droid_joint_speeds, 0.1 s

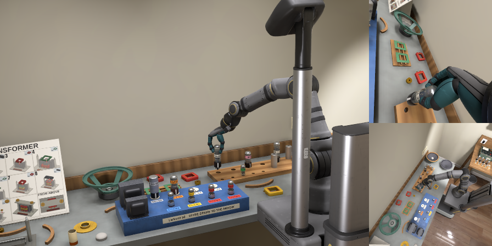R joints 1 17 24 104 6 25 -20, 505 205 163, 0 -1 -100, 81 58 0, 22, tips 13 19 104, 17 53 105, 3 55 105. Torso joints 530. Base. Camera -1118 843 793, 92 -29 -28, -31 -95 -5

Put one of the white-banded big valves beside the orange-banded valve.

[-0.35, -0.13, 0.14, 0.09, -0.12, 0.02, 0.19, 0.91, 0.000, 0.000, 0.000, 0.000, 0.000, 0.000, 0.000, 0.000, 0.000, 0.000, 0.000, 0.000, 0.00]
